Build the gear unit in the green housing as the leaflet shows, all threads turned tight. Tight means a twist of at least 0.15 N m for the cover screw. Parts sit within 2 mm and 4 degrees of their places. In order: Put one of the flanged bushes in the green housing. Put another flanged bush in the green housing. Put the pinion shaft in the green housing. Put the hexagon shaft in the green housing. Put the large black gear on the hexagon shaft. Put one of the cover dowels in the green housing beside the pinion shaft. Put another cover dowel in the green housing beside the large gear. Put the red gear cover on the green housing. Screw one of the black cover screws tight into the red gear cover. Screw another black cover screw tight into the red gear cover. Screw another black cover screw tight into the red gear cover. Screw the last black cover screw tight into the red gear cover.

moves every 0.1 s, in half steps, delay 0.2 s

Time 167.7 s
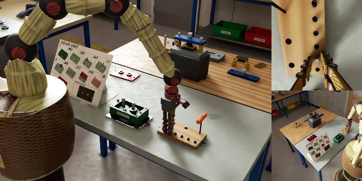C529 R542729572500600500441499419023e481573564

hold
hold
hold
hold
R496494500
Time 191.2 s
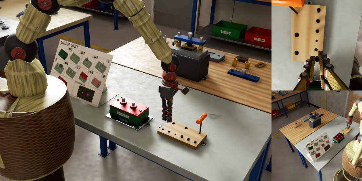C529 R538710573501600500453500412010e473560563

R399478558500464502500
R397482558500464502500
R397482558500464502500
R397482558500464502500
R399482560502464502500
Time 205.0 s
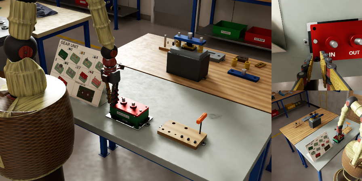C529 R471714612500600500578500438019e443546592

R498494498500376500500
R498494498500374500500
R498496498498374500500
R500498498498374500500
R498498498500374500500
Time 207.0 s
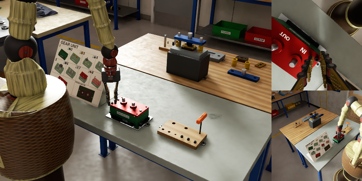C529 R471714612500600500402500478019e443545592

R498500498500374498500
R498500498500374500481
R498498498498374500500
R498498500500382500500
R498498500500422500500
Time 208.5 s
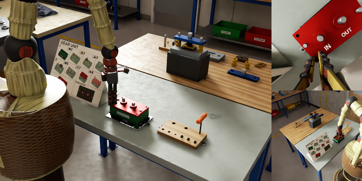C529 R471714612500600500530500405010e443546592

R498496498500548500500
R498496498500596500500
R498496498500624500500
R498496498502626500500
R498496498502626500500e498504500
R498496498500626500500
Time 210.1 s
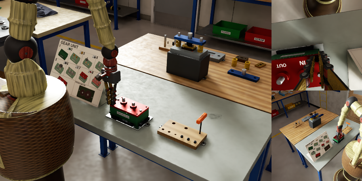C529 R471714612500600499433501574010e443546592

R498496500502626500500
R498496500502626500500
R498496500502626500500
R498496500502626500500
R498496500502626500500
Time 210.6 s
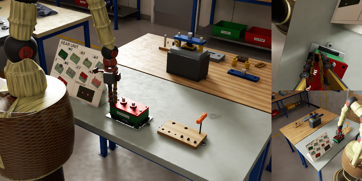C529 R471714612500600499535501594010e443546592

R498496500502626500500
R498496500502626500500
R498496500502626500510
R498496500502626500509
R498496500500618500500
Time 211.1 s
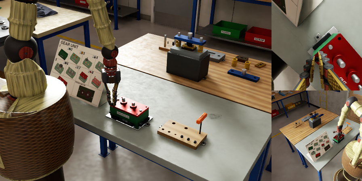C529 R471715612499600500599501512010e443546592

R498496500500578500500
hold
R500496498500506498500
hold
hold
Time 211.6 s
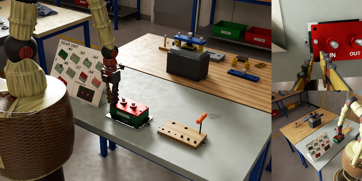C529 R471714612500600500579500438019e443546592

R498498498
hold
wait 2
R498494498500452500500
R498492498500404500500
R498492498500376500500
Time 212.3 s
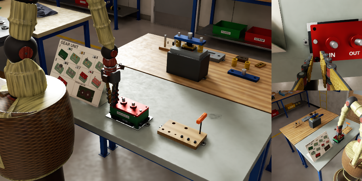C529 R471714612500600500579500439019e443546592

R498496498500374500500
R498498498500374500500
R500498496500374500500
R500498496498374500500
R500496498498374500500
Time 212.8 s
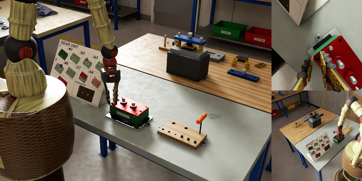C529 R471714612500600500592500539019e443545592

R498498500500374500500
R500496500500374500500
R500498498500374500500
R500496498500374498500
R498498498500374498500
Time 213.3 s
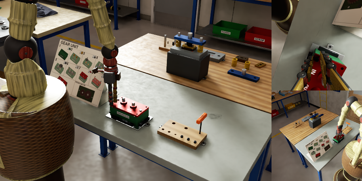C529 R471714612500600500507500600019e443545592

R498496498500374500500
R498498498498374500500
R500498498498374500500
R500498500500374498500
R500496500500374500500
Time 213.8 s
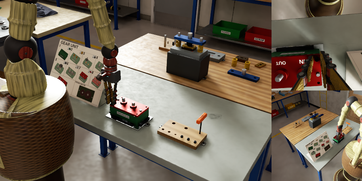C529 R471714612500600500415500552019e443545592

R498496498500374500500
R498496498500374500500
R498498498500374498500
R498498500500374498500
R498498500500374500500
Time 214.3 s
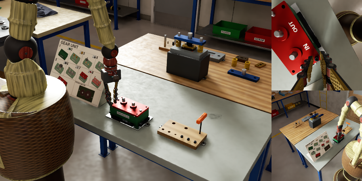C529 R471714612500600500414500448019e443545592

R498498498498374500481
R498500498500374498500
R498498498500382498500
R498496498500422500500
hold
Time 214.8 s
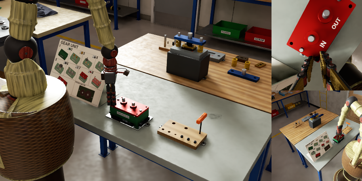C529 R471714612500600500506500400019e443545592

R498498498500494500500
hold
hold
hold
hold
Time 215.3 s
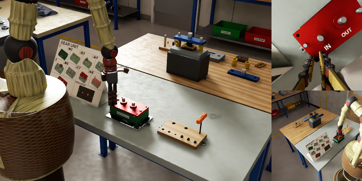C529 R471714612500600500530500405011e443545592

R500498498500550500500
R500498498500598500500
R500498498502624500500
R500498498502624500500
R500498498502626502500
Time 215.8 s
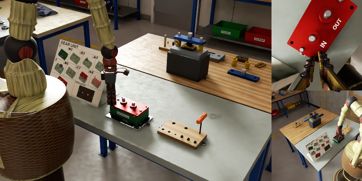C529 R471714612500600499488499401010e443545592

R500498498502626502500
R498498498502626500500
R498498498500626500500
R498498496500626500500
R498498496502626500500
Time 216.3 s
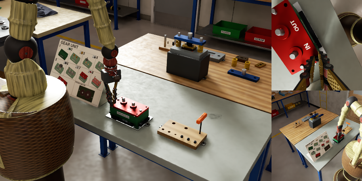C529 R471714612500600500407500464009e443546592

R496498498502626500500
R496498498502626500500
R496498498502626500500
R496498498502626500500
R496498500500626500500
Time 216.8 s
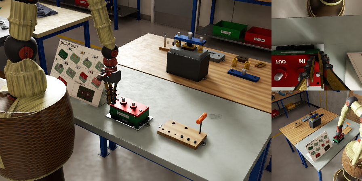C529 R471714612500600500425500567009e443546592

R496498500500626500500
R496498500502626500500
R498498500502626500500
R498498500502626500500
R498500500502626500500
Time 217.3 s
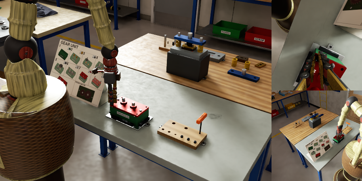C529 R471714612500600500525500597009e443545592

R498500500502626500500
R498500500502626500500
R498498500502626500500
R500498500502626500510
R500498500502626500500
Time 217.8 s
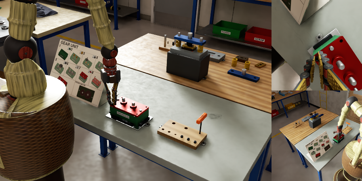C529 R471714612500600500598500522009e443546592

R500498500502618500500
R500498500502578500500
hold
hold
R500498498500500500500
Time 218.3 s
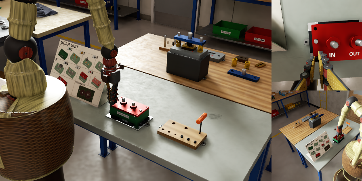C529 R471714612500600500579500438009e443546592

hold
hold
hold
hold
hold
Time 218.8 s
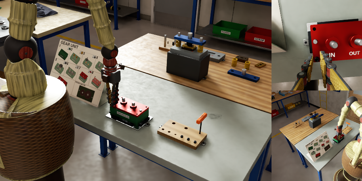C529 R471714612500600500578500438019e443546592

hold
R498496498500452500500
R498494498500402500500
R498494498500376500500
R498494498500374500500
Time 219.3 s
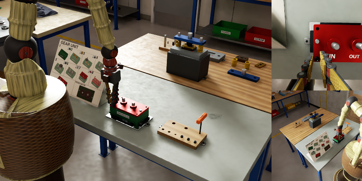C529 R471714612500600500589500455019e443546592

R498496498500374500500
R500498498500374500500
R500498498498374498500
R500498498500374498500
R498496498500374500500
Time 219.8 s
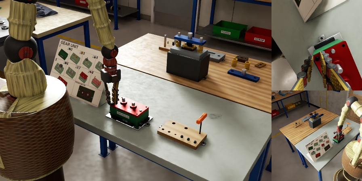C529 R471714612500600500581500558019e443545591

R498498498500374500500
R500498498498374500500
R500498498498374500500
R500496500500374500500
R498496498500374500500
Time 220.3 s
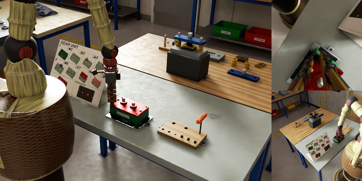C529 R471714612500600500485500599019e442545591

R498496498500374498500
R498498498500374498500
R500498500500374500500
R500498500498374500500
R500496500500374500500
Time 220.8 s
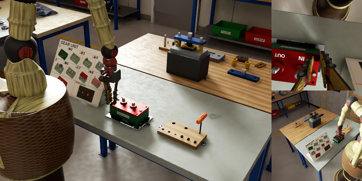C529 R471714612500600500405500532019e442545591

R498498498500374498500
R498496498500374498500
R498498498500374498500
R498498500500374500500
R498502498498374500481
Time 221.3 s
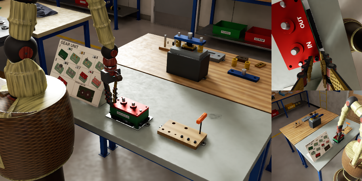C529 R471714612500600500428500431019e442545592

R498500498498374500500
R498498498500382500500
R500496498500422500500
R500496498
hold
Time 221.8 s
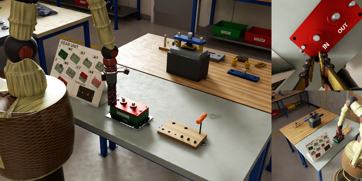C529 R471714612500600500524500403012e443546592

R498496498502500500500
hold
hold
hold
R498498498500548500500
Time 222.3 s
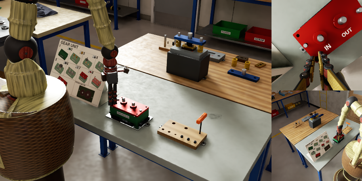C529 R471714612500600500530500405010e443546592

R500498498500596500500
R500498498500624500500
R500496498500624500500
R498496498500624500500
R498496498502624500500
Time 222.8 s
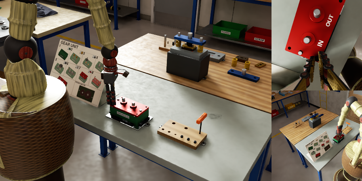C529 R471714612500600500468500405009e443546592

R498496498502626500500
R498496498502626502500
R498498498500626502500
R498498498502624500500
R496498498500624500500
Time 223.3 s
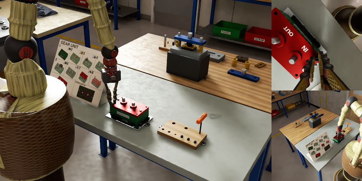C529 R471714612500600500401500484009e443546592

R496498498502624500500
R496498498502626502500
R496498498502626502500
R496498500500626502500
R496498500500624500500
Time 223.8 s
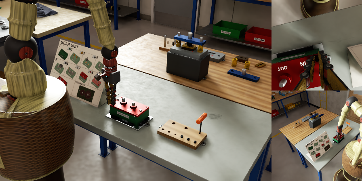C529 R471714612500600500440500580009e443546592

R496498500502624500500
R498498500502626500500
R498498500502626500500
R498498500500626500500
R498498500502626500500
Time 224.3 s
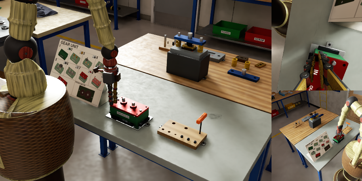C529 R471714612500600500542500591009e443546592

R500498500502626500500
R500498498502626500500
R500498496502626500500
R498498496502626502500
R498498494502620502500
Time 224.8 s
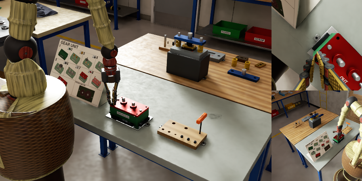C529 R471714613500600500600500506011e443546592

R498498498500586500500
R498498496500546500500
R496498496500516500500
hold
hold
